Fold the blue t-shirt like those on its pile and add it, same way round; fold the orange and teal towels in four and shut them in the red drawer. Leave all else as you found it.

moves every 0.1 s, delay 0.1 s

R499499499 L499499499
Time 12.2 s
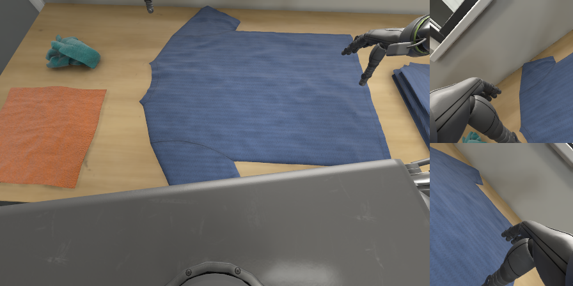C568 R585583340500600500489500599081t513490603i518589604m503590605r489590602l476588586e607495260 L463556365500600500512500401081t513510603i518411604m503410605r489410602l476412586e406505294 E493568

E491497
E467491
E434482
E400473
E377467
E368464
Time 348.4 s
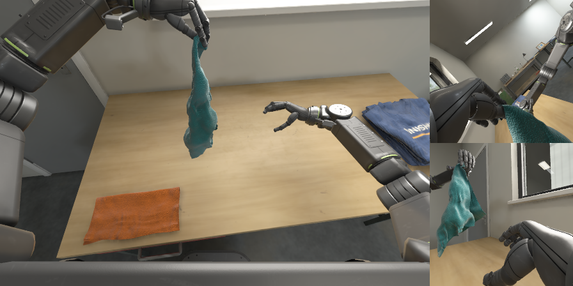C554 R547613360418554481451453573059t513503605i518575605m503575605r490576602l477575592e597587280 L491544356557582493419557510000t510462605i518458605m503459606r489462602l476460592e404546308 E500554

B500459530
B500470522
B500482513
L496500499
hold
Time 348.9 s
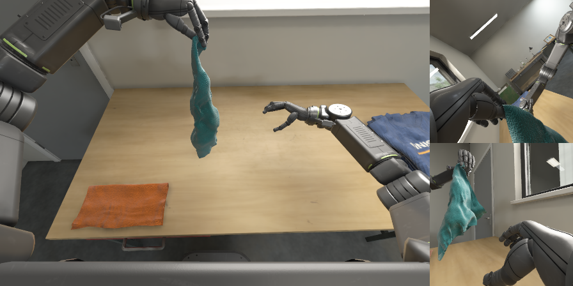C554 R547613360418554481452453573059t513503605i518575605m503575605r490576602l477575592e598587281 L490544356557582493419557510000t511462605i518458606m504459606r489462602l476460592e404546307 E500554

hold
hold
hold
hold
hold
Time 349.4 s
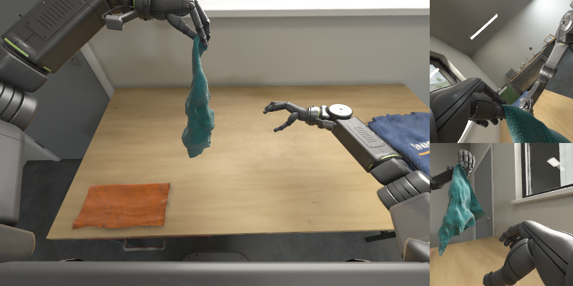C554 R547613360418554481451453574059t513503605i518575605m503575605r490576602l477575592e599587281 L491544356557582493419557510000t511462605i518458606m504459606r489462602l476460592e406546307 E500554

hold
hold
hold
R500497499501499497500 L501499496
R501494501502498494500 L503500494
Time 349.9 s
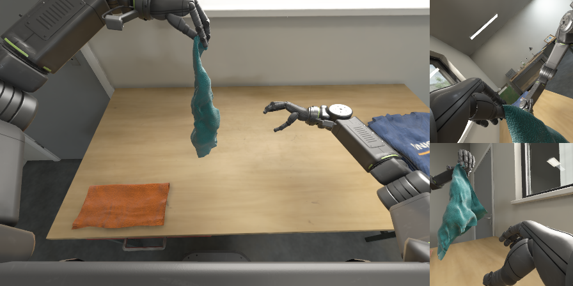C554 R547613360418554481451453573059t513503605i518575605m503575605r490576602l477575592e599587281 L491544355557582493419557510000t511462605i518458606m504459606r489462602l476460592e406546307 E500554

R500491502504497489500 L505500490
R500488504505496486500 L507500487500501500500
R499486505506495483500 L508500485
R499485505507494482500 L509500484
R498485505507494482500 L509500484500501500500
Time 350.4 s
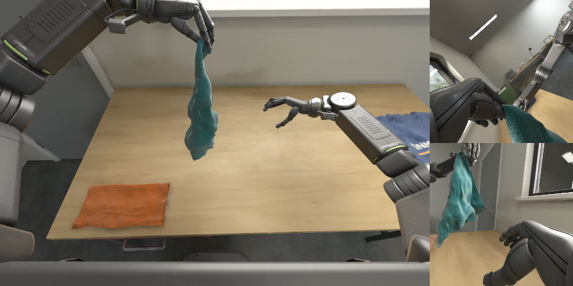C554 R548610362429568480440458568059t513503605i518575605m503575605r490576602l477575592e601583283 L494545352557582493419557510000t511462605i518458606m503459606r489462602l476460592e405546306 E500554

R498485505507494482500 L509500484
R497484506506494482500 L509500484500501500500
R497485506506494482500 L510500484
R496485506507494483500 L510500484500502500500
R494485506508493483500 L510500484
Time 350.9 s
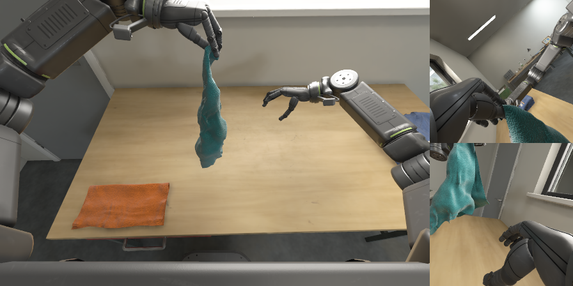C554 R548605365450585482426469559059t513503605i518575605m503575605r490576602l477575592e601575287 L498545346557582492419557511000t510462605i518458606m503459606r489462602l476460592e404547306 E500554

R491485506509491485500 L511500484
R487485505510489486500 L511500483500501499500e500498501
R482485505510488487500 L511500483500501499500
R477486504510488487500 L511500483
R472486504510488487500e484485519 L512500483500501500500
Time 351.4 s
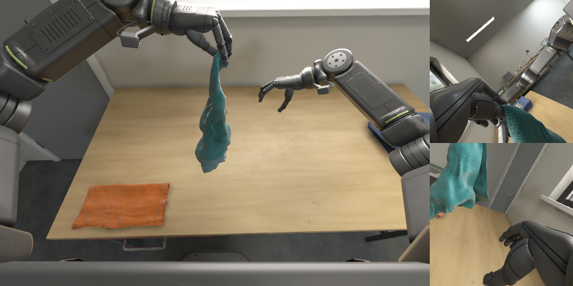C554 R544600368470595487413479545059t513503605i518575605m503575605r490576602l477575592e599569293 L502545340557582491419558513000t510462605i518458606m503459606r489462602l476460592e404547305 E500554

R468486504510488487500e481484521 L512500483500502500500
R464485503510488488500 L513500482
R462486503509488488500 L512500483
R466488502508490490500 L511500485500501500500
R472490502507492491500 L508500488
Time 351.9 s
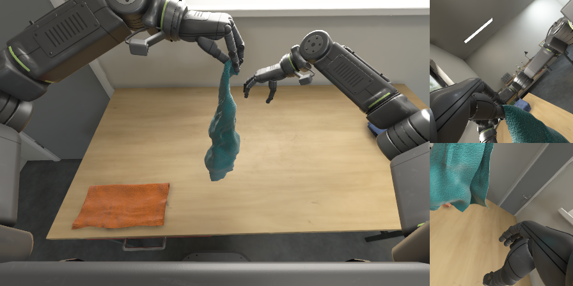C554 R532595370489599497404490528059t513503605i518575605m503575605r490576602l477575592e592564300 L507546333557582490419557514000t510462605i518458606m503459606r489462602l476460592e405546306 E500554

R482493501 L505500492
L503500495
R497498499501499499500
hold
hold
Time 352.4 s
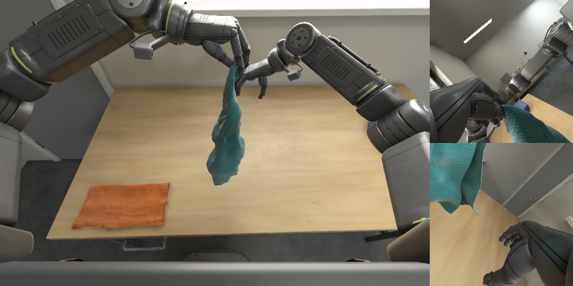C554 R526593371495600501403495522059t513503605i518575605m503575605r490576602l477575592e587561304 L509546331556582490419557515000t510462605i518458606m503459606r489462602l476460592e405546306 E500554

hold
hold
hold
hold
hold
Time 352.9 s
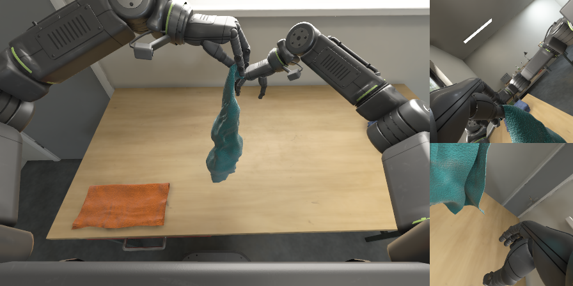C554 R526593371495600501403495522059t513503605i518575605m503575605r490576602l477575592e587561304 L509546331556582490419557515000t510462605i518458606m503459606r489462602l476460592e405546306 E500554

hold
hold
hold
hold
hold
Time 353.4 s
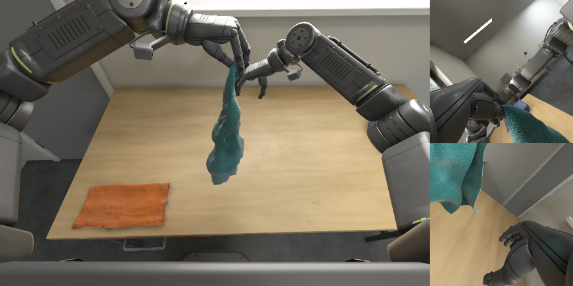C554 R526593371495600501403495522059t513503605i518575605m503575605r490576602l477575592e587561304 L509546331556582490419557515000t510462605i518458606m503459606r489462602l476460592e405546306 E500554

hold
hold
hold
hold
hold
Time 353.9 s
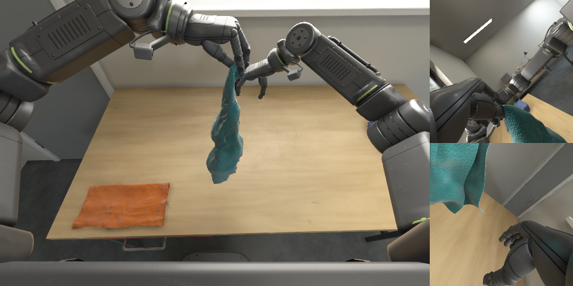C554 R526593371495600501403495522059t513503605i518575605m503575605r490576602l477575592e587561304 L509546331556582490419557515000t510462605i518458606m503459606r489462602l476460592e405546306 E500554

hold
hold
hold
hold
hold
hold
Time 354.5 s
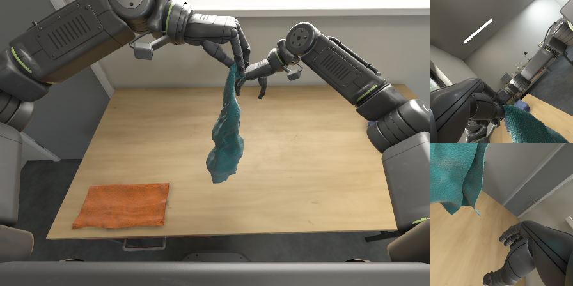C554 R526593371495600501403495522059t513503605i518575605m503575605r490576602l477575592e587561304 L509546331556582490419557515000t510462605i518458606m503459606r489462602l476460592e405546306 E500554

hold
hold
hold
hold
hold
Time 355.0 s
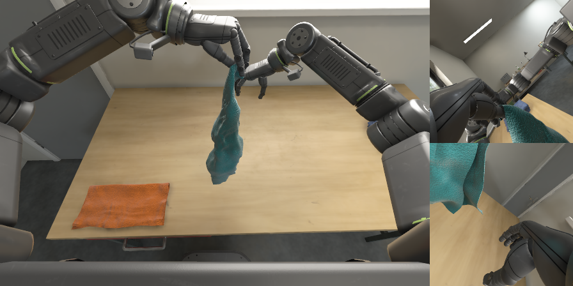C554 R526593371495600501403495522059t513503605i518575605m503575605r490576602l477575592e587561304 L509546331556582490419557515000t510462605i518458606m503459606r489462602l476460592e405546306 E500554

hold
hold
hold
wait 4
R495500498499499500500
R489500497498497500500e491494506
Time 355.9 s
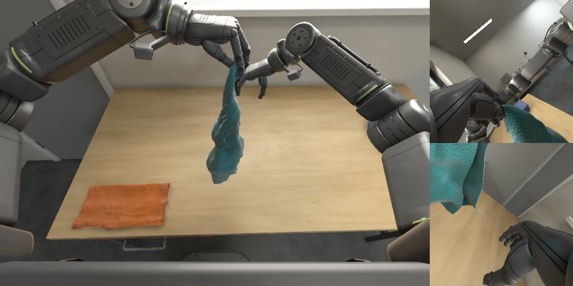C554 R526593371495600501403495522059t513503605i518575605m503575605r490576602l477575592e587561304 L509546331556582490419557515000t510462605i518458606m503459606r489462602l476460592e405546306 E500554

R481500495496495499500e486489509
R475500494495494499500e481487512
R470500492494493498500e476486514
R469501491493492498500e473485514
R470500489493492498500e473487513
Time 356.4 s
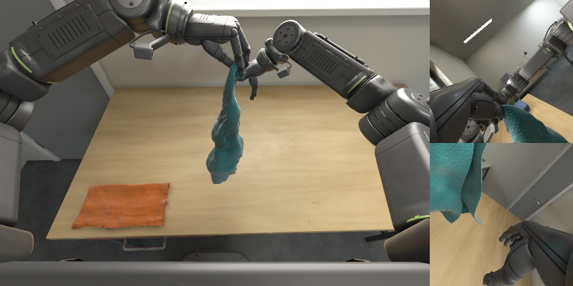C554 R518593369497600494401498515059t513503605i518575605m503575605r490576602l477575592e582558307 L509546331556582490419557515000t510462605i518458606m503459606r489462602l476460592e405546306 E500554

R472500486493492499500e476487511
R477500481494493500500e486490506
R482500476495495500500e496493502
R488500471496497500500e506498498
R493500469497498500500e513498495
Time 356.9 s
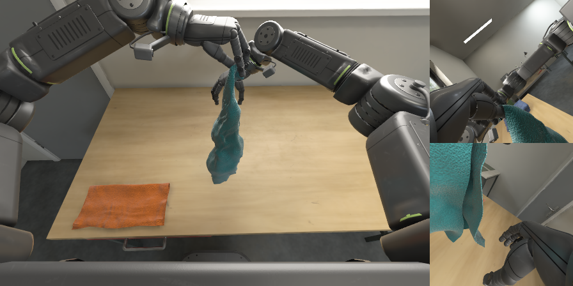C554 R508594362499599486400500505059t513503605i518575605m503575605r490576602l477575592e576553311 L509546331556582490419557515000t510462605i518458606m503459606r489462602l476460592e405546306 E500554

R497500472e514502494
R499500477498500501500e512502495
R500500485
R500500492499500500500
hold
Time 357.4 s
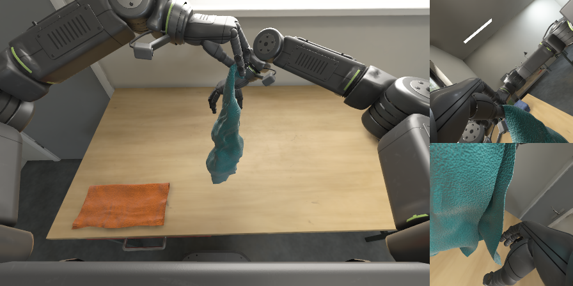C554 R507594354499599483400499504059t513503605i518575605m503575605r490576602l477575592e581553309 L509546331556582490419557515000t510462605i518458606m503459606r489462602l476460592e405546306 E500554

hold
R501499498t500502500i500498500m500497500r500497500l500498500
R502499497t500505500i500496500m500495500r500494500l500496500
R503498496i500496500m500495500l500496500
R503498496t500504500i500496500m500495500r500495500l499499499
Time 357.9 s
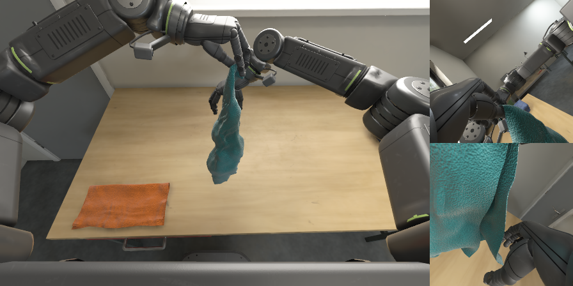C554 R507594353499599483400500504054t513506605i518573605m503572605r490572602l478570593e582553308 L509546331556582490419557515000t510462605i518458606m503459606r489462602l476460592e405546306 E500554

R503498496t500504500i500495500m500495500r500495500l499502499
R503499497t500504500i500495500m500495500r500495500l499503498
R502499497t500504500i500495500m500495500r500495500l499508498
Rt500504500i500495500m500495500r500495500
R501499498t500504500i500495500m500495500r500495500
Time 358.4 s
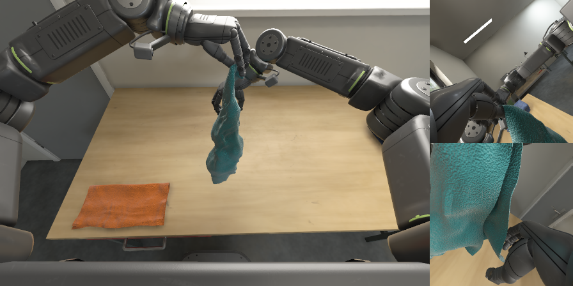C554 R508594352499599483400500504041t513512605i518566605m503565605r490565602l477571593e583552308 L509546331556582490419557515000t510462605i518458606m503459606r489462602l476460592e405546306 E500554

Rt500504500i500495500m500495500r500495500
Rt500504500i500494500m500495500r500496500
Rt500504500i500494500m500495500r500496500
Rt500504500i500494500m500495500r500496500
Rt500504500i500494500m500494500r500496500
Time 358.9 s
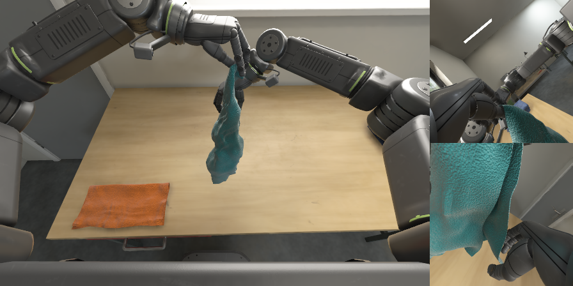C554 R508594352499599483400500504027t513517605i518557606m503557605r490558602l477576592e583552308 L509546331556582490419557515000t510462605i518458606m503459606r489462602l476460592e405546306 E500554

Rt500505500i500494500m500494500r500496500
Rt500505500i500494500m500494500r500496500
Rt500505500i500494500m500494500r500496500
Rt500504500i500494500m500494500r500496500
Rt500505500i500494500m500494500r500496500
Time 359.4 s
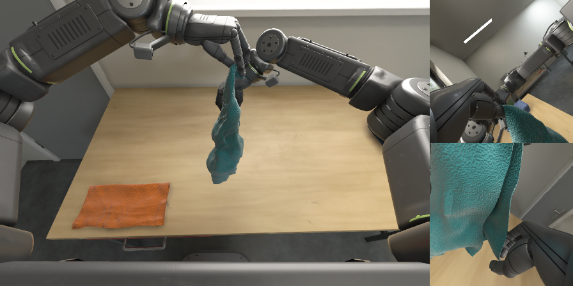C554 R508594352499599483400500504011t513524605i518548606m503548606r490552602l477576592e583552308 L509546331556582490419557515000t510462605i518458606m503459606r489462602l476460592e405546306 E500554

Rt500505500i500493500m500494500r500496500
Rt500505500i500493499m500494500r500496500
Rt499505500i500494498m500494499r500495500
Rt499505500r500495500
Rt500506499r500495500
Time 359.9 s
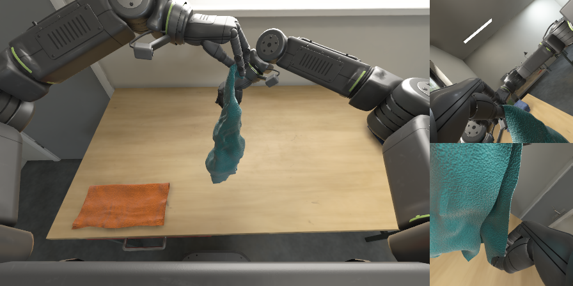C554 R508594352499599483400500504000t513530605i518541605m503539606r490545602l477576592e583552308 L509546331556582490419557515000t510462605i518458606m503459606r489462602l476460592e405546306 E500554

Rt500507499r500495500
Rt500508499r500495500
Rt501511497i499497499m500497499
Rt503524489i498488495m501493496l500499500
Rt505535480i497481490m501490494l500498501
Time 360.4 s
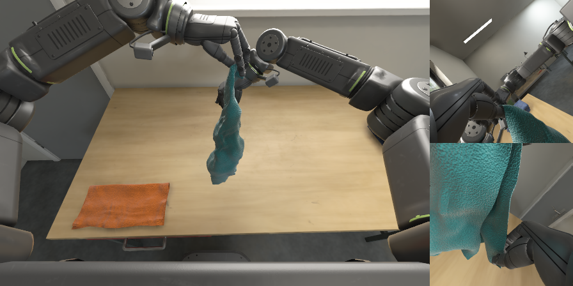C554 R508594352499599483400500504000t512533605i518542606m503539606r490539602l477576592e583552308 L509546331556582490419557515000t510462605i518458606m503459606r489462602l476460592e405546306 E500554

Rt506537478i497479489m502489494
Rt505535478
hold
hold
Rm502491494 Li497522489
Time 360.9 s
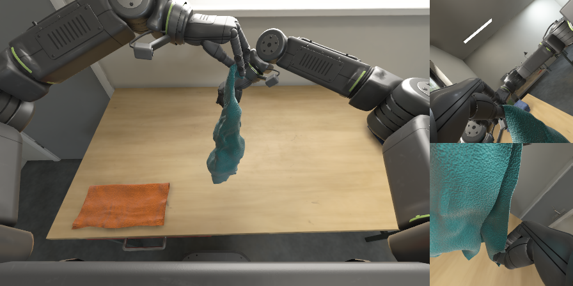C554 R508594352499599483400500504000t512536604i518542605m503536605r490538602l476573592e583552308 L509546331556582490419557515000t510462605i518458606m503459606r489462602l476460592e405546306 E500554

hold
hold
hold
hold
hold
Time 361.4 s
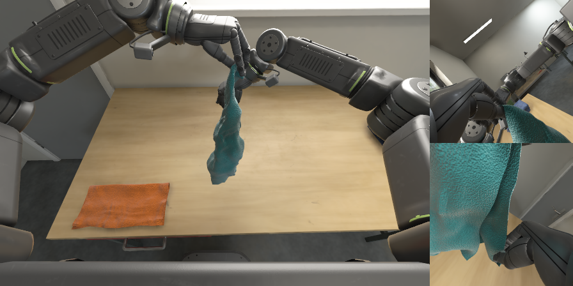C554 R508594352499599483400500504000t513536604i518542605m503537605r490538602l476573592e583552308 L509546331556582490419557515000t510462605i518458606m503459606r489462602l476460592e405546306 E500554

R503497503 L503501495500500501500
R506494508501500500500 L506503491501501503500
R511489515503500500500 L510506486501501505500
R516485519504499500500 L514510482501502507500
R520482521505499500500e496486503 L518513479502502509500e511485505
R522480520505499500500e499481502 L521515478502502509500
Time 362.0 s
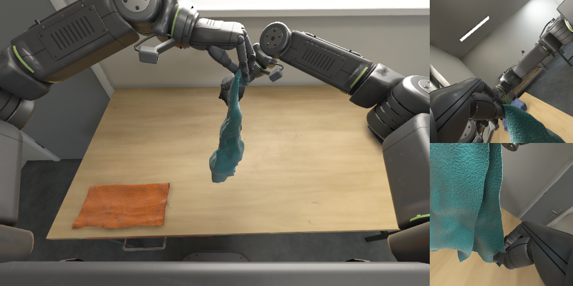C554 R511591356499599485400500504000t513536604i518542605m503537605r490538602l476573592e583551308 L512548328553584490417554516000t510462605i518458606m503459606r489462602l476460592e407544307 E500554

R524478517505499500500e502477499 L522516477502502510500e510489505
R526476513505499500500e506477497 L523518477502502510500e520485508
R527475508505499500500e509481495 L524519477502502511500
R527474505505500500500e511481494 L525520478503502511500
R527475503505500499500e511481493 L526521479503502511500i497522488
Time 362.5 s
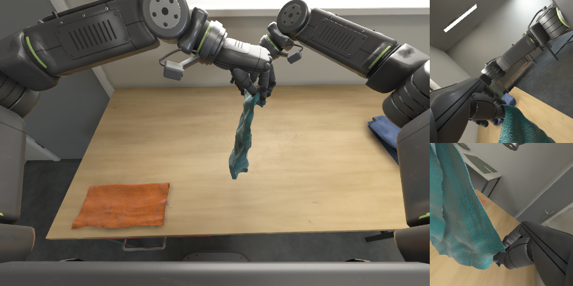C554 R521582363499600492400499502000t513536604i518542605m503537605r490538602l476573592e585543307 L520555319541591491411542520000t510462605i518457606m503459607r489462602l476460592e413538309 E500554

R526474502505499499500e509481494 L526522481503502511500
R525474502504499499500e507481494 L526522482503502511500
R523474502504499500500e507482493 L525522483503501510500
R520478502e505483493 L522519485502501509500
R515482501503500500500t505533479e503490497 L518515488502501507500
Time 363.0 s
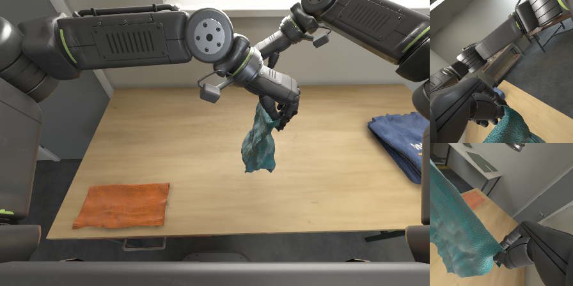C554 R531573365500600498400500501000t513537604i518542606m503537605r490538602l476573592e589536304 L530564312526596494407527524000t510461605i518457606m503458607r489462602l476460592e424531312 E500554

R509488500e501493498
R504493500e500498499 L504504495
hold
hold
hold
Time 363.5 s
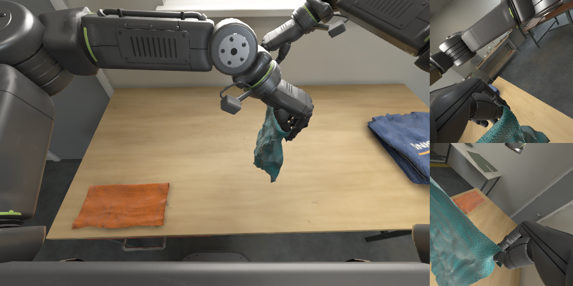C554 R535568366500600500400500501000t513537604i518542606m503537605r490538602l476573592e591532302 L535568310520598495405520525000t510461605i519457606m503458607r489462602l476460592e431529313 E500554

hold
hold
hold
hold
hold
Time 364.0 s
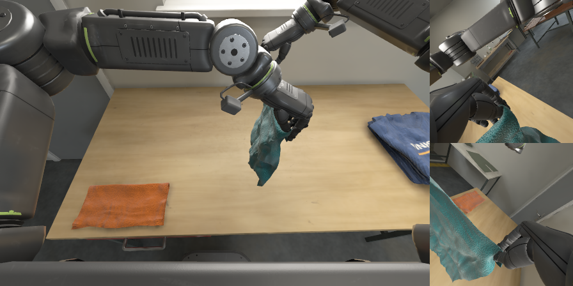C554 R535568366500600500400500501000t513537604i518543606m503537605r490538602l476573592e591532302 L535568310520598495405520525000t510461605i519457606m503458607r489462602l476460592e431528313 E500554

hold
hold
hold
hold
hold
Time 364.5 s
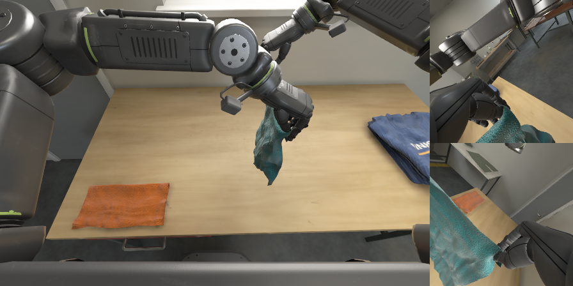C554 R535568366500600500400500501000t513537604i518543606m503537605r490538602l476573592e591532302 L535568310520598495405520525000t510461605i519457606m503458607r489462602l476460592e431528313 E500554

hold
hold
hold
hold
hold
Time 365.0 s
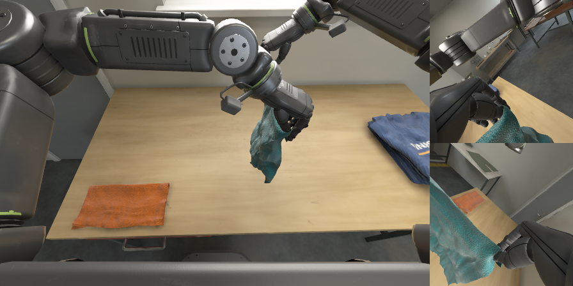C554 R535568366500600500400500501000t513537604i518543606m503537605r490538602l476573592e591532302 L535568310520598495405520525000t510461605i519457606m503458607r489462602l476460592e431528313 E500554

hold
hold
hold
hold
hold
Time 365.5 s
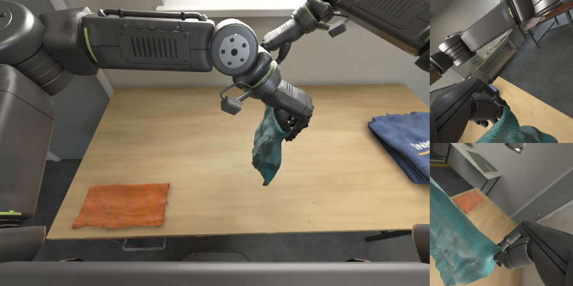C554 R535568366500600500400500501000t513537604i518543606m503537605r490538602l476573592e591532302 L535568310520598495405520525000t510461605i519457606m503458607r489462602l476460592e431528313 E500554

hold
hold
hold
hold
hold
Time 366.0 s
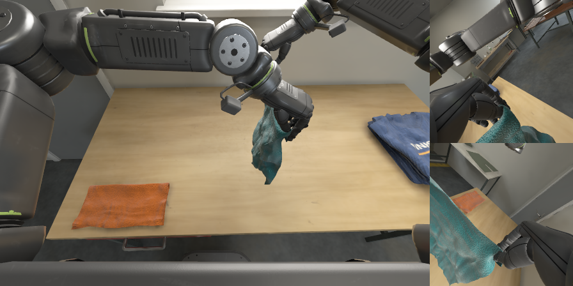C554 R535568366500600500400500501000t513537604i518543606m503537605r490538602l476573592e591532302 L535568310520598495405520525000t510461605i519457606m503458607r489462602l476460592e431528313 E500554

hold
hold
hold
hold
hold
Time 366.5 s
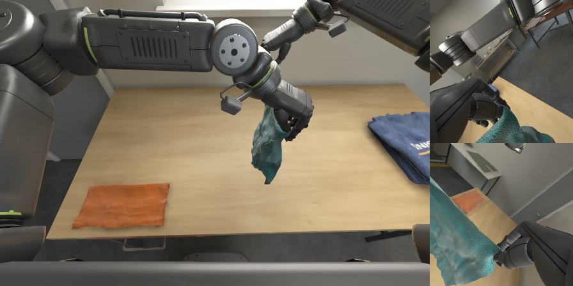C554 R535568366500600500400500501000t513537604i518543606m503537605r490538602l476573592e591532302 L535568310520598495405520525000t510461605i519457606m503458607r489462602l476460592e431528313 E500554

hold
hold
hold
hold
hold
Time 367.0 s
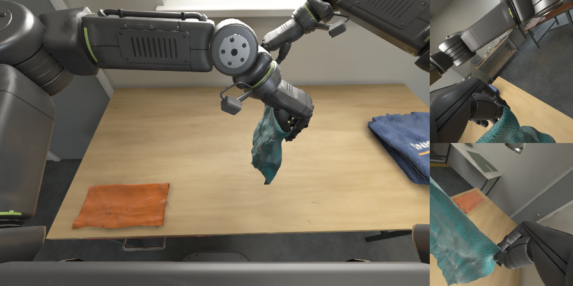C554 R535568366500600500400500501000t513537604i518543606m503537605r490538602l476573592e591532302 L535568310520598495405520525000t510461605i519457606m503458607r489462602l476460592e431528313 E500554

hold
hold
hold
hold
hold
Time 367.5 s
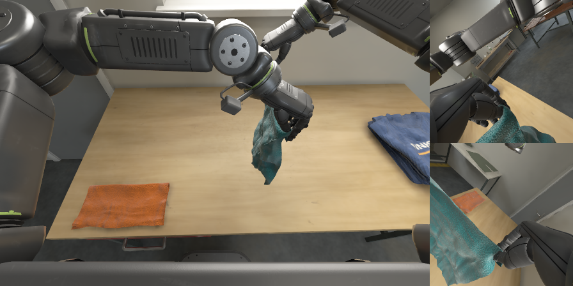C554 R535568366500600500400500501000t513537604i518543606m503537605r490538602l476573592e591532302 L535568310520598495405520525000t510461605i519457606m503458607r489462602l476460592e431528313 E500554

hold
hold
hold
hold
hold
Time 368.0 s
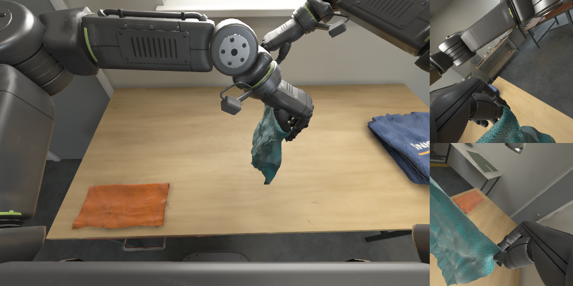C554 R535568366500600500400500501000t513537604i518543606m503537605r490538602l476573592e591532302 L535568310520598495405520525000t510461605i519457606m503458607r489462602l476460592e431528313 E500554

hold
hold
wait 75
R503502498 L504500497500500500500
R508504496 L509502497500501500500
R516508494499499500500 L517507496500503501500
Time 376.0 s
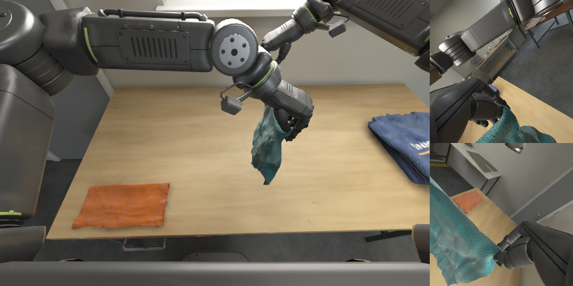C554 R536568365500600500400500501000t513537604i518543606m503537605r490538602l476573592e591532302 L535568310520598495405520525000t510461605i519457606m503458607r489462602l476460592e431528313 E500554

R521513493 L522512496500504502500
R524517493 L525516495501504502500
R525520493 L525519495501504502500
R523522494 L523520495
R522523494 L522522495
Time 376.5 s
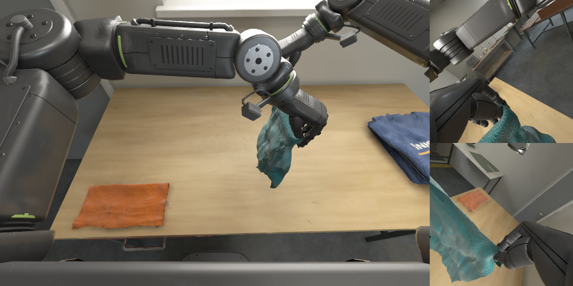C554 R544573363500600500400500500000t513537604i518543606m503537605r490538602l476573592e596536298 L543573309517598494406518530000t510461604i519457606m503458607r489462602l476460592e441531315 E500554

R520524495 L520524496e523513502
R518526496 L518526496e521512501
R514528497e505510497 L514528497e517514501
R510530497 L510530497e512516501
R502530497 L503530497e505516501
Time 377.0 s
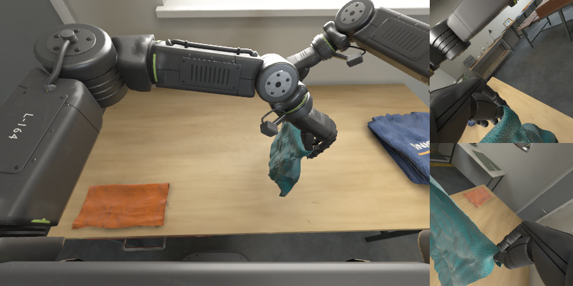C554 R552584362500600499400500500000t513537604i518543606m503537605r490538602l476573592e601541295 L551583307516599494406517531000t510461604i519457606m503458607r489462602l476460592e449536316 E500554

R496531497 L495531497
R489530497 L489530496
R485529497 L485529496
R483528496 L483528496
R482527496e493509506 L482528496
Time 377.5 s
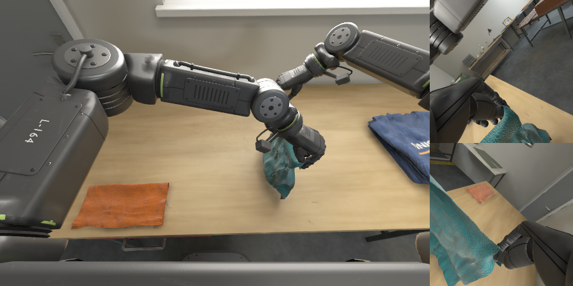C554 R551595361500600499400500500000t513537604i518543606m503537605r490538602l476573592e601545296 L550595307517598494406517531000t510461604i519457606m503458607r489462602l476460592e449542316 E500554

R481527496 L481527496
R480527496 L480527496
R479527496 L479527496
R478526496 L478526496
R477524497 L478525496
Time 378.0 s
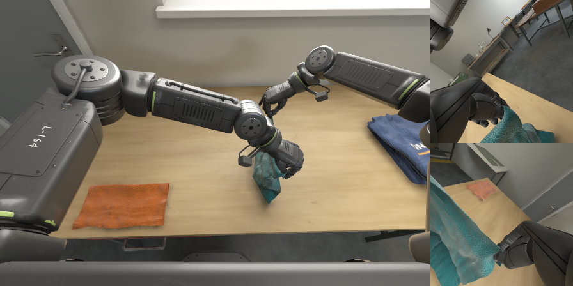C554 R544608360500600499400500500000t513537604i518543606m503537605r490538602l476573592e598550298 L543607306517598494406518531000t510461604i519457606m503458607r489462602l476460592e444548317 E500554

R477524497 L477524497e482513498
R476523498 L476523497e482512498
R476523497 L475523497e480513497
R475522497 L475523497e481512497
R475521497 L474522497
